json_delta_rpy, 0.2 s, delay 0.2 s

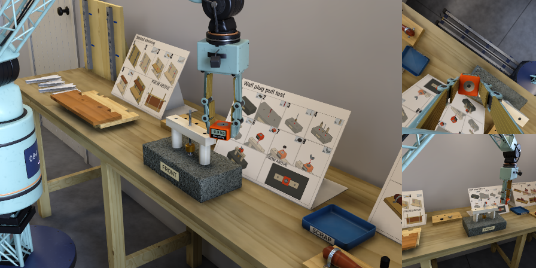R 854 -372 229, 2 -1 -100, -93 37 -2, 57. Base. Camera 877 -1684 766, -6 92 -39, 100 7 1

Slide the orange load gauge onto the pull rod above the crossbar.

{"arm": {"position": {"x": -25.7, "y": 33.8, "z": 21.6}, "rotation": {"roll": -0.2, "pitch": -0.1, "yaw": -5.6}, "grip": 0.27}}
